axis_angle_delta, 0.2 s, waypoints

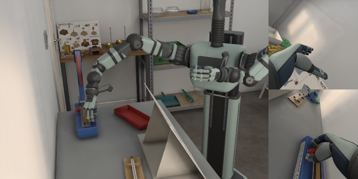R 610 -409 71, 0 2 -100, 94 35 1, 28, tips 13 15 104, 19 57 104, 5 54 102, -9 35 49. L 484 49 356, 37 -91 17, -92 -39 -10, 81, tips 13 10 103, 18 -89 104, 3 -89 105, -11 -90 102. Base. Camera 1607 508 755, -77 -52 -37, -54 84 -4

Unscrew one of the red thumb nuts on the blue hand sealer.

right position: -0.1 -0.5 0.2; rotation: -0.03 0.01 -1.00 27.0; gripper: 3.2; thumb: 0.1 0.4 0.0; index: 0.0 0.4 0.0; middle: -0.1 1.4 0.3; ring: 0.0 -0.1 0.5
left position: 0.1 0.1 0.0; rotation: 0.55 0.83 0.09 0.1
base: 0.0 0.0 0.0
